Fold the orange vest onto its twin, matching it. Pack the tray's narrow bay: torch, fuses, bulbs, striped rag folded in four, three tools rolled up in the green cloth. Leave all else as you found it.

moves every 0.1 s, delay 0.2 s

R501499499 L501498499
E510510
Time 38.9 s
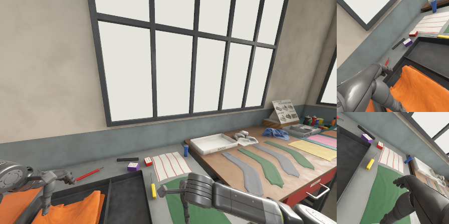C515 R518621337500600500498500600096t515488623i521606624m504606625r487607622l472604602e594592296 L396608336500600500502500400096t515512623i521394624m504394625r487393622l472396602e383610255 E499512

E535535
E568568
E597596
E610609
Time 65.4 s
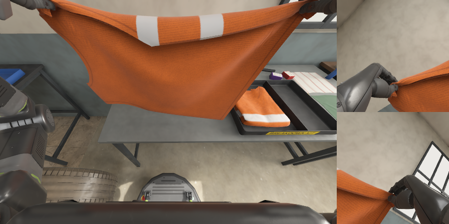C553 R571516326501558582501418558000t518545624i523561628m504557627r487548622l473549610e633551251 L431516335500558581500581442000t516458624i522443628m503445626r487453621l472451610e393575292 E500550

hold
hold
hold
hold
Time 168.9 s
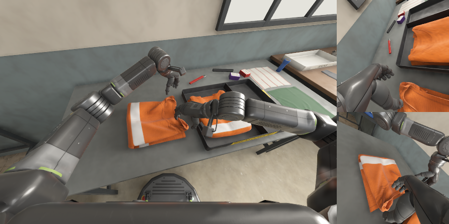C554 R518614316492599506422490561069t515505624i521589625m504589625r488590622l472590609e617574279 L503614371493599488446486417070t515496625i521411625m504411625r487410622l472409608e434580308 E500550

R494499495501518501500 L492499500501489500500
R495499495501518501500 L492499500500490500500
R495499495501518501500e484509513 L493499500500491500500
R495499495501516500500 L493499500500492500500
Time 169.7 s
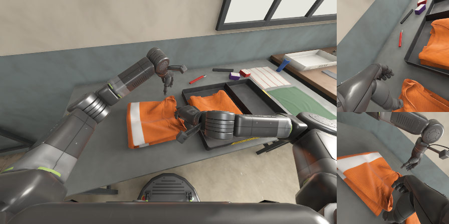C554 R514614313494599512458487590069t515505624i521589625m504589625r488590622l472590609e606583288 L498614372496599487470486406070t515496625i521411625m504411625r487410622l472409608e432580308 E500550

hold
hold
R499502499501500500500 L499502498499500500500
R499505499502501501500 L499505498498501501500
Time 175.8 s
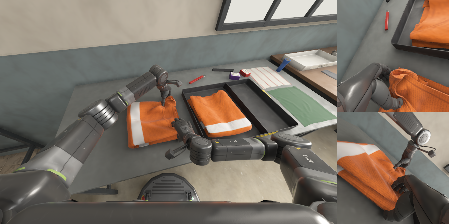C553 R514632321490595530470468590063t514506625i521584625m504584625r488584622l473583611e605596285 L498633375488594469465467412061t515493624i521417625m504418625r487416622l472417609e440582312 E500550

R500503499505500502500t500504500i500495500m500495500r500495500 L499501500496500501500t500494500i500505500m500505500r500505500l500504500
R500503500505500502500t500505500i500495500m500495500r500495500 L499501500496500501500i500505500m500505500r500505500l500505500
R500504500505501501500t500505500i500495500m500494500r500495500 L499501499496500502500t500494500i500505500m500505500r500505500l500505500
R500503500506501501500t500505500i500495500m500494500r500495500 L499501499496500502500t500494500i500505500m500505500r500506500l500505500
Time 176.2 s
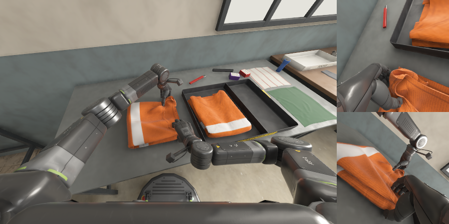C553 R514632320488593536471462588055t514510624i521579625m504579626r488577622l472591609e606597283 L498633374486592464465461415052t515491624i521424625m504424626r487423622l472423609e444580312 E500550

R500503499506500501500t500505500i500495500m500494499r500495500 L499502499496500502500t500494500i500505500m500505500r500506500l500505500
R501503499505500502500t500504500i500495500m500494499r500495500 L499502500496500502500t500494500i500505500m500505500r500506500l500505500
R501503499505500502500t500504500i500495500m500494499r500495500 L499501500496500501500t500493500i500505500m500505500r500506500l501505500
R500503500505500501500t500504500i500494500m500494500r500495500 L500501499496500501500t500498500i500506500m500506500r500506500l501506500
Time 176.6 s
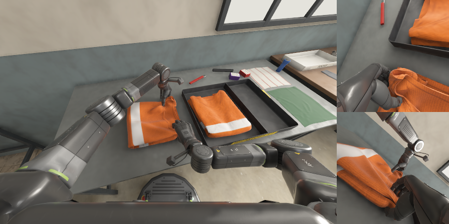C553 R514632321487590542472456585043t515516624i521575626m504574626r488571622l472591609e606599281 L498633374483589458467455417044t515489624i521430625m504430626r487430622l472430609e448579313 E500550

R500503500505500501500i500494500r500495500 L499501499497500502500i500506500m500506500r500506500l500505500
R500502500504500501500t500503500i499493499m500494499r500494500 L499502499497500502500i500506500m500506500r500506500l500505500
R500502499t500503500i499493499m500493499r500494500 Li500506500m500506500r500506500l500505500
Ri500493499r500494500 L499501499499500500500i500507500m500506500r500506500l500505500
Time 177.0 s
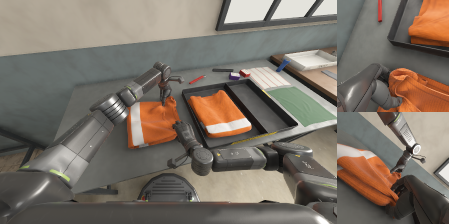C554 R510638315484586548473449582034t515521624i521570626m504570626r488565622l472591609e603605273 L494639368481586453468449420037t515490624i521437626m504438626r487439622l472437609e449581308 E500550

R500503499t500503500m500494499r500494499 Li500507499m500506499r500506500l500506500
Rt500503500i500494499m500493499r500493499 L499501498i500508499m500506499r500506500l500506500
R500503499t500504500i500493499r500493499 L499501498i500507499m500506499r500506499l500506500
Ri500498499m501493499r500494499 Li500506500m500505500r500506499l500506500
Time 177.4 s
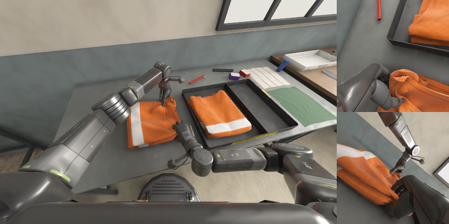C554 R510638315484586549473449581029t515522624i521567626m504567626r487560622l472591609e603605272 L494639368481586452468448421032t515491624i521443626m504444626r487445622l472444609e450581308 E500550

Rt500504500m501499499r500493499 L499501498i500506499m500505500r500505500
R500503499t501516496i499489497m501493497r500501499l501499500 L499502498i500507498m500506500
Rt503532488i499480494m500489495l501498501 Lt501473497i499511496m500505497
Rt505543479i498473489m500485493l501497501 Lt503455489i498519491m501509494
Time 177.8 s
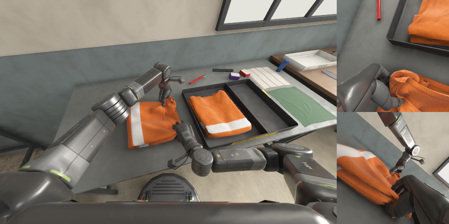C554 R510638316484586549473448581027t516524624i522567625m504565626r487556623l472591609e603605272 L494640368481586452468448421028t515492624i521449626m504449626r487452622l472450610e450581308 E500550

R500503499500500500500t505537481m501484493r501493497l501497501 L499501498t505443479i497526486m501513492
R500503499t506534483i501474490m501484494r501493497l500498500 L499502499t505446478i497525485m501514493
Rt507534483l501500500 Lt505448478m501514493
R500503499t507535482i504473490m501483494r501494498 Lt505447477
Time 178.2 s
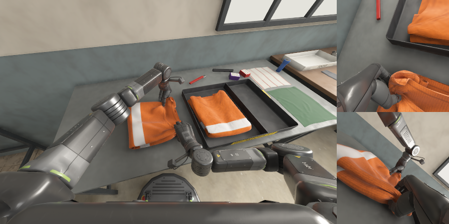C553 R513633321484585550473448581014t513535621i516563625m503564626r487558621l472587610e607600278 L498635373481586452468448421015t516483624i521453625m505453625r487453622l472451609e453577314 E500550

Rt506535481i503472489m502482493l500499500 L499502500t505446477
Rt505536481i501471488l500499500 Lt505446476
Rt505537480m501482493 Lt505446476
Rl500499500
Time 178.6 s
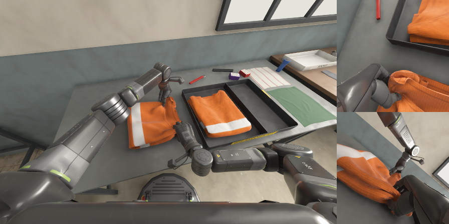C553 R513633322484585550473448581013t516535622i520563626m504563626r488557621l472586610e607600278 L497635373481585452468448421014t516482624i521452625m504453625r487453622l472451609e453577314 E500550

Ri501471487m501481492
hold
R500502499t505538479 L499501500
R499499499498501499500r500495498 L499498499501500499500
R498495499498501498500 L498494499502500497500
R497491499497500497500t505538479 L497491499503500496500
R497486498497500495500i500471487r501495498 L496486499505500495500t505447476
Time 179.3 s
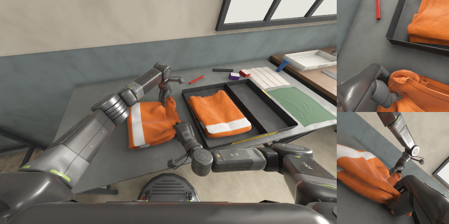C553 R513632322484585550473448581013t516535622i520563626m505562627r488557621l472585610e607600279 L497634373481586452468448421014t516481624i521452625m504453625r487453622l472451609e453577314 E500550

R496481498497500494500 L495481498506499495500
R495478498497500494500r501495498 L494478497506499494500i496527485
R494476499497500494500i499471487e487492520 L493477497505498493500
R494477499497499493500 L492477496505498493500
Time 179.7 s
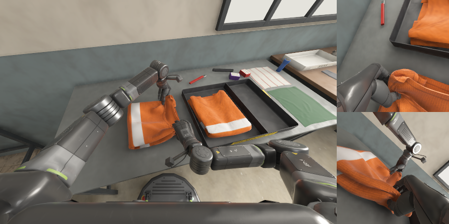C554 R509632315491588546470454583012t517535622i521562626m506561627r488556621l472585610e599604277 L493634367487590458465456417013t516479625i521450626m503452626r487453622l472451609e438584307 E500550

R494477499497499493500m499482492 L492477496505498493500
R494478498497499493500 L491479496505498492500
R494478498497498493500t505540478i499472487 L490479496505497492500
R494479499497498492500m501482491 L489480496506497493500
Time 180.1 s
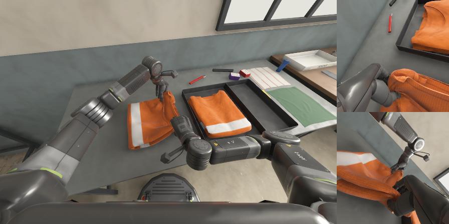C554 R507625315497591542466459585012t516534623i520560626m505561627r488555621l472585610e595602284 L491626366495593464464465414013t517478624i522449626m503451627r487453622l472451609e431585306 E500550

R494480499498498492500i499472487 L489480496506497493500t505449476
R494482498498498493500m503482492 L490483496505497493500
R495485498498498494500i498471487e486489515 L490486496504497494500
R497488499499499495500r500497499 L492489497503498496500
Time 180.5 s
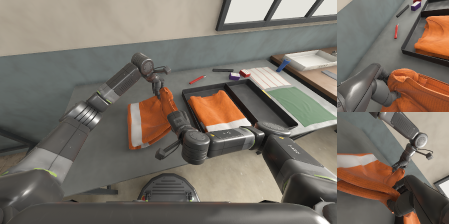C554 R505617315505592539460467585011t517534623i521560626m501559626r488554621l472585610e588599291 L487619365506596472464476410012t517477624i522449626m503450627r487453622l472451609e422587303 E500550

R498491500499499497500t503541477 L495491498503498497500
R498494499m500482491r500497499 L497494498502499498500
R499497499500500499500t503542477
Ri497471486
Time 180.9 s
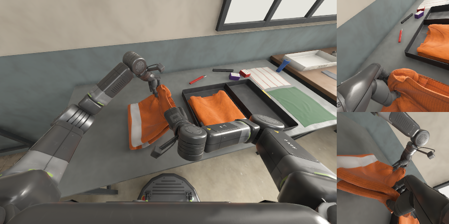C554 R504612315511592537455472585010t519534623i522559626m505559627r488553620l472585610e583595296 L484614364514596477466483408012t517476624i522448626m503450628r487453622l472451609e416588300 E500550

Rr500497499
Rt503542476
Rm500481491
Rr501497499
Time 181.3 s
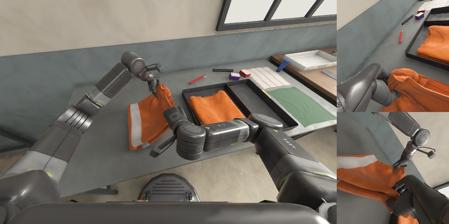C554 R504611315512592537455472585010t519534623i522559626m505559627r488552620l472585610e583595296 L484614364514596477466483407012t517476624i522448626m503450628r487453622l472451609e415588300 E500550

hold
Rt504543476i498470486r501497499
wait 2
R499496498499500499500i498469485 L499496499501500498500
R497493498499501498500t504544475m505482491r500497499 L498493499502499497500
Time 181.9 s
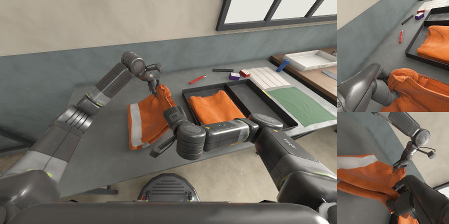C554 R504612315512592537455472585010t518533624i521559627m500557627r488551620l472585610e583595296 L484614364514596477466483407012t517476624i522448626m503450628r487453622l472451609e415588300 E500550

R494489498499501496500 L495490498504499496500
R492486498499501494500e478489514 L494487497505499495500
R490482497498501493500r501496498e475464525 L492483497506499493500
R489479497498501491500e475434533 L490480496507498491500e480502489
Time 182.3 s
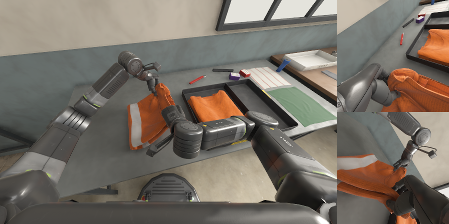C554 R502608314516592535454475585010t518533624i521559627m501557627r487551621l472585610e577593299 L483611364520596481466488407012t517475624i522448626m503449628r487453622l472451609e412589298 E500550

R489477497498501490500e475422531 L490479496508498490500
R490476497498501490500e475431520 L490477496508497490500
R492476496498501491500e477445511 L490478495507497491500
R493475497498501491500e479452506 L490476495507497491500
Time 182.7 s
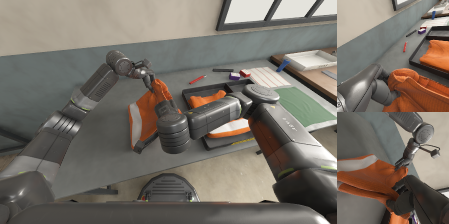C554 R498600314529590533453483587010t518533624i521559627m502557627r488550620l472585610e567567310 L479603363532594491469502405012t517475624i522447626m503449628r487453622l472451609e405590294 E500550

R494475497498500491500e480458502 L490476495508497491500
R494474497498499491500e484461500 L490475495508496491500
R496474498498498491500e487462497 L490475495507495492500
R497474498499498492500e491460495 L491474495506495493500
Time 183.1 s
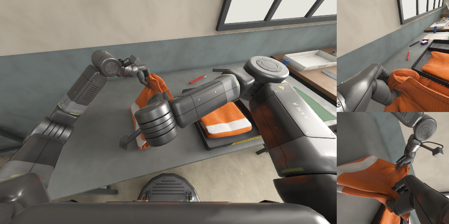C554 R496591313538587531452490587010t519533624i521559627m502557627r488550620l472585610e561553312 L476595362542591501473513405011t518474624i522447626m503449628r487453622l472451609e400591290 E500550

R499473498500498493500e494460492 L491474496505495494500
R500473498501498494500e497459491 L491474496504494494500
R502474500502496495500e503464490 L492475495503493495500i495531483
R505474501502494496500e510463487 L492475494503491496500
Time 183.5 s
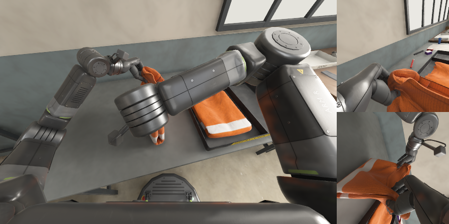C554 R495581313547583532448496586009t519533624i521559627m502557627r488550620l472585610e556537310 L472585361551586511482523404011t518474624i522447627m503449628r487453622l472451609e396591286 E500550

R509474503502491496500e518467486 L492475494503490496500
R511474503502490496500m503482491e522473487 L493474493502489496500
R512477504502489497500 L495476492502489497500m503518489
R513479504502489498500r500498499 L495478492502489498500
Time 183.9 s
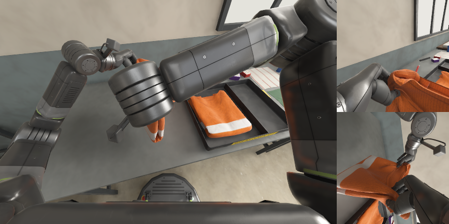C554 R497570314548578540439497579009t521534624i522559627m505557627r488550620l472585610e562520304 L469574359554581521497527404010t517473624i522447626m503449628r487453622l472451609e393589285 E500550

R513481505501488498500 L495481492502489498500
R513482505501488498500 L496482492502489498500
R513484506501488498500 L497484492502489499500
R514485506502488499500 L498485492501488499500
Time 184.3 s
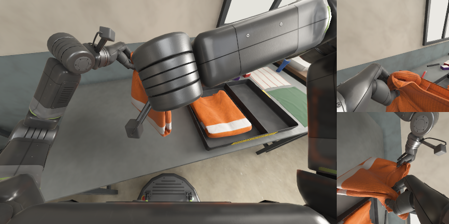C554 R501562317543576549427498568009t523534624i522559627m509557627r488549619l472585610e573518301 L466566356553579531512529405010t516473624i522447626m502449628r487453622l472451609e393587286 E500550

R513487506501488499500t499544475 L499487492501488499500
R513489506501488500500 L500489492501488500500
R513491506500488500500 L500490492500488500500
R513492507500488500500 L500492491500487500500
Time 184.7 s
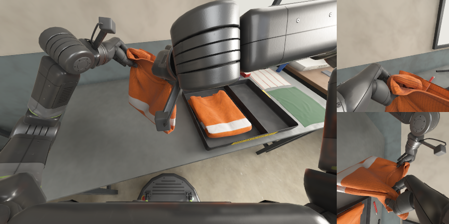C554 R506557320536575556416498555009t524534624i522559627m509557628r488549619l472585610e586521298 L465561354548578540528530409010t514472624i522447626m502448629r487453622l472451609e395585290 E500550

R512492507500488500500 L501492490500487500500
R512493508501488500500 L501493490500487501500t507455477
R512493508500488501500 L501493489500488501500
R512494509500488501500 L501494489500488501500
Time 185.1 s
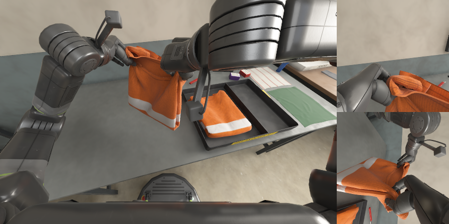C554 R509555323527574561409499542008t524535624i522560627m509557628r488548619l472585610e594525295 L465559351542578547542530414009t514472624i522447626m502448629r487453622l472451609e398583293 E500550

R511494510500488500500 L502494489500488500500e512488512
R511495510500487500500 L503494489500488500500e504476511
R511496510500487500500 L504495488500488501500e489450507
R511496510501488500500 L503496487500488501500e479429501
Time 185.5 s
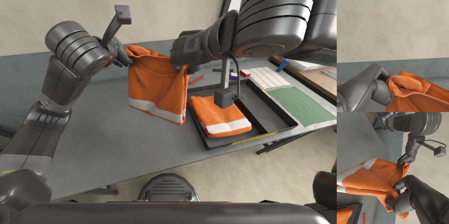C554 R514553328515575565403498524008t524535624i522560627m509557628r488548619l472585610e606532290 L465557347533578554557529423009t512471623i522448626m502447629r487453622l472451609e403577299 E500550

R509497509501489500500 L502497488500489500500e483428497
R507498507500491500500 L500498490500491500500e491440495
R506498506500493500500 L500499493499493500500e497457496
R504498504500495501500 L499499495499495500500e501468496
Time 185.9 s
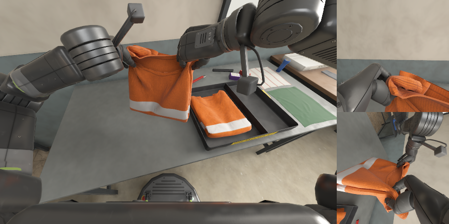C554 R517552332506574567401498511008t525535624i522560627m509557628r488548619l472585610e611536287 L466556344525578558567530432009t511471623i522448626m502447629r487453622l472451609e398556299 E500550

R503498502500497501500 L499499496500497500500e502483498
Re502499497 Le500492498
hold
R499498498
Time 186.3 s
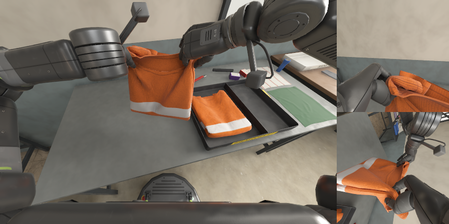C554 R518552334502575567400498505008t525536624i522560627m509557628r488548619l472585610e613538285 L466556342521578559571530436009t511471623i522448626m502447629r487453622l472451609e397543298 E500550

hold
hold
hold
hold
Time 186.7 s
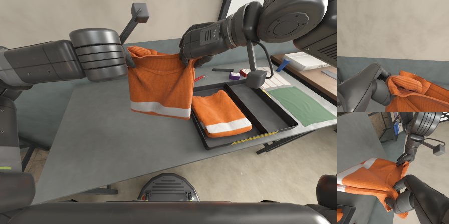C554 R518552334502575567400498505008t525536624i522560627m509557628r488548619l472585610e613538285 L466556342521578559571530436009t511471623i522448626m502447629r487453622l472451609e397543298 E500550

hold
hold
hold
hold
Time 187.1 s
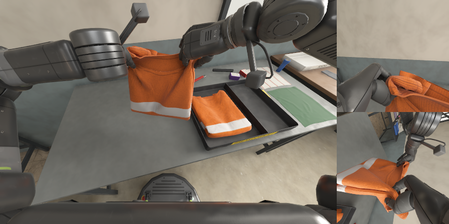C554 R518552334502575567400498505008t525536624i522560627m509557628r488548619l472585610e613538285 L466556342521578559571530436009t511471623i522448626m502447629r487453622l472451609e397543298 E500550

hold
hold
hold
hold
hold
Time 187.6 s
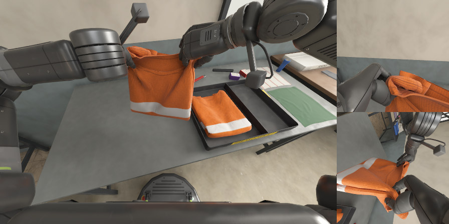C554 R518552334502575567400498505008t525536624i522560627m509557628r488548619l472585610e613538285 L466556342521578559571530436009t511471623i522448626m502447629r487453622l472451609e397543298 E500550

hold
B499496502
B498489505
B496481510
B495473513
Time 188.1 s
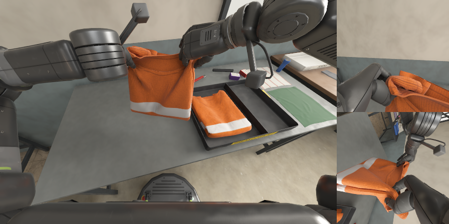C554 R518552334502575567400498504008t525536624i522560627m509557628r488548619l472585610e615538285 L466556342521578559571530436009t511471623i522448626m502447629r487453622l472451609e399543297 E500550

B493465516
B492459520
B491453523
Li495530484 B491449525
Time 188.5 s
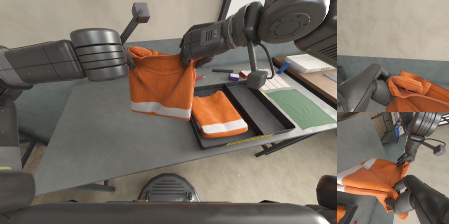C553 R523543339502575567400498504008t525536624i522560627m509557628r488548619l472585610e619529290 L471548347521578559571530436009t511471623i522448626m502447629r487453622l472451609e403534303 E500550

B490444527
B489440529
B489437531
B489435532
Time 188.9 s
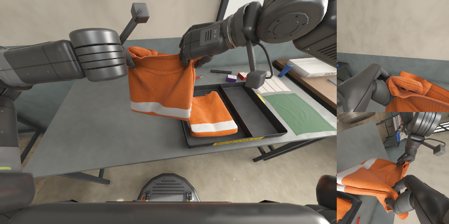C553 R522549334501575567400498503008t525536624i522560627m509557628r488548619l472585610e618535287 L469553341520578560572530437008t510470623i522448626m502446629r487453622l472451609e402540296 E500550

L501498499 B488434532
B488434532
Lt511457478 B489436531
B489437531
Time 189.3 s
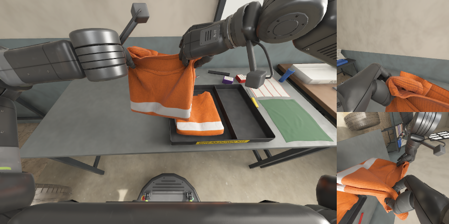C553 R526548338499575567400498501008t526536623i522560627m509557628r488548619l472585610e626534293 L474552345519578560573530438008t509470623i522448626m502446629r487453622l472451609e409539296 E500550

B489441529
B490445527
B491449525
B492454523
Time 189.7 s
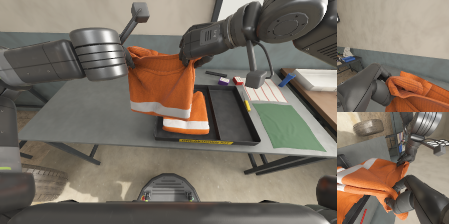C554 R523548334501575567400498505008t526536623i522560627m509557628r488548619l472585610e617534285 L470552342521578559571530436008t509470623i522448626m502446629r487453622l472451609e401538298 E500550

B493461519
B494468515
B495475512
B496483509
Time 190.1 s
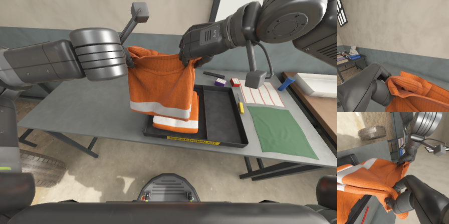C552 R523547339500575567400498503008t526536623i522560627m509557628r488548619l472585610e618532292 L470551346520578560572530437008t508470622i522448626m502446630r487453622l472451609e402537300 E500550

B498491505
hold
hold
hold
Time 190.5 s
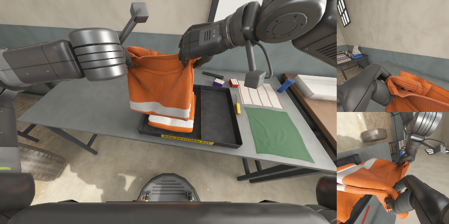C553 R524547336501575567400498505008t526536623i522560627m509557628r488548619l472585610e618533288 L472551345521578559570530436008t508470622i522448626m502446630r487453622l472451609e402537300 E500550

hold
hold
hold
hold
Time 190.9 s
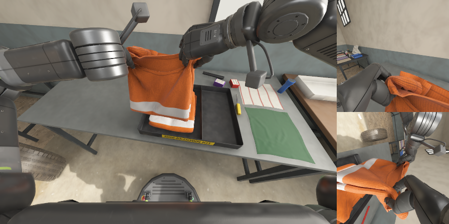C553 R525547336502575567400498505007t526536623i522560627m509557628r488548619l472585610e620533287 L472551345521578559570530436008t508470622i522448626m502446630r487453622l472451609e404537300 E500550

hold
L499499499
hold
hold
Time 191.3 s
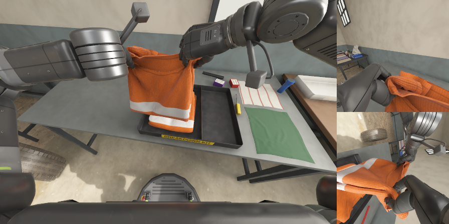C553 R524547336502575567400498505007t526536623i522560627m509557628r488548619l472585610e619533287 L472551345521578559570530436008t508470622i522448626m502446630r487453622l472451609e404537300 E500550

hold
hold
hold
hold
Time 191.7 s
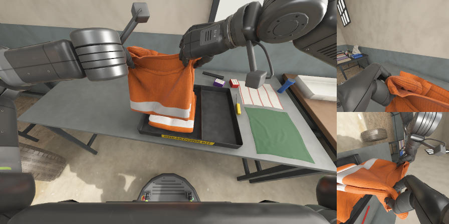C553 R525547336502575567400498505007t526536623i522560627m509557628r488548619l472585610e620533287 L472551345521578559570530436008t508470622i522448626m502446630r487453622l472451609e404537300 E500550

hold
hold
hold
hold
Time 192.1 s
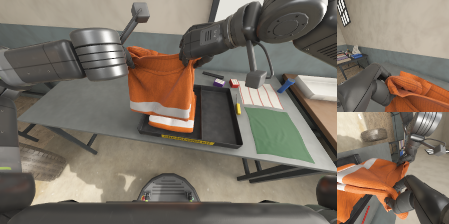C553 R525547336502575567400498505007t526536623i522560627m509557628r488548619l472585610e620533287 L472551345521578559570530436008t508470622i522448626m502446630r487453622l472451609e404537300 E500550

hold
hold
hold
hold
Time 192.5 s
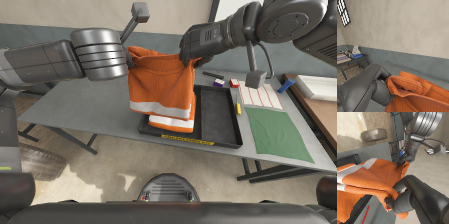C553 R525547336502575567400498505007t526536623i522560627m509557628r488548619l472585610e620533287 L472551345521578559570530436008t508470622i522448626m502446630r487453622l472451609e404537300 E500550

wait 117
R502500498 L502500497
R505501497 L505502496e504495502
R509503496 L508504495e507493503
R511504495500499500500 L510506494500499500500e509489504
